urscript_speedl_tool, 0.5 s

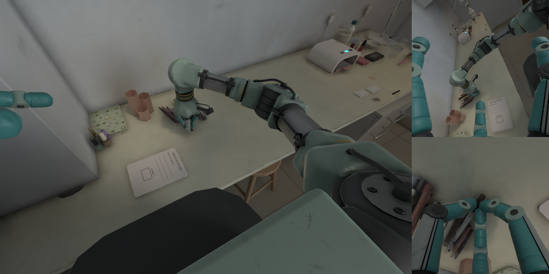R -69 546 491, 0 100 0, -80 0 -60, 3, tips 0 -15 146, 6 3 146, -6 4 147. L -166 79 147, 85 26 46, 47 2 -88, 142, tips 0 82 147, 71 -41 147, -71 -41 147. Head -28 51. Camera 572, 0 78 63, 100 0 0

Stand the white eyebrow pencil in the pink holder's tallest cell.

speedl(in_tool([-0.001, 0.001, -0.052, 0.00, 0.00, 0.00]), a=5) # right
rq_move(255) # right
set_thumb([0.000, 0.000, 0.000]) # right
set_index([0.000, 0.000, 0.000]) # right
set_middle([0.000, 0.000, 0.000]) # right
speedl(in_tool([0.000, 0.000, 0.000, 0.00, 0.00, 0.00]), a=5) # left
rq_move(0) # left
set_thumb([0.000, 0.000, 0.000]) # left
set_index([0.000, 0.000, 0.000]) # left
set_middle([0.000, 0.000, 0.000]) # left
set_head([0.00, 0.00])
